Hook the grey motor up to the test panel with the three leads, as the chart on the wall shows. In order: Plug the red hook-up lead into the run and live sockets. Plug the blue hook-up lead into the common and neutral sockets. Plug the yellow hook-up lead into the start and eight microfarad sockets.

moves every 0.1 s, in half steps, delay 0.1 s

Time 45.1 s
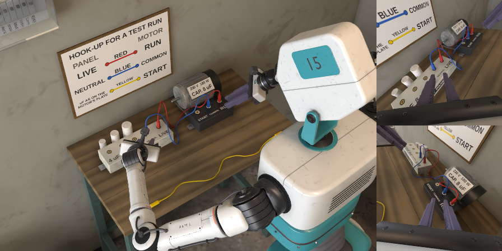C548 R533863603433573512507490599024e650795581 L458864556508564576597512479024e468820430

R543496471505486466500 L515494448470516516500
R543496471507486465500 L516494450469516515500
R541498472505486464500 L516496450469516515500
R540500473505486466500 L514498451470516516500
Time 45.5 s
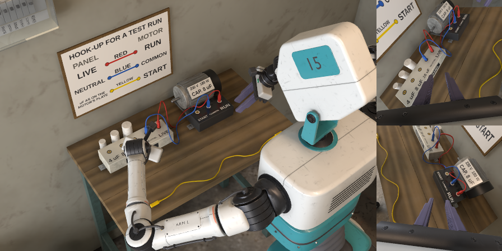C548 R543862597452587510493485599036e648790582 L461862544507580559592518465036e465813430

R540502473505486466500 L515500453470516516500
R540502473505488466500 L515500453469516515500
R540504473505488466500e467476507 L514502454469516515500
R538506474507486465500 L515502455470516516500
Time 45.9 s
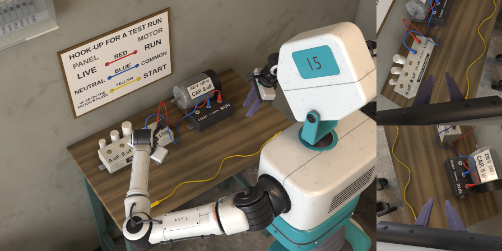C548 R552862591475596510480484597036e642786583 L464862533502592539584519450036e463809433

R537506477507486465500 L513504457470514516500
R537508477505488466500 L511506458470514516500
R537510479505488466500 L512508459470516516500
R537512479505488466500 L512510459469516515500
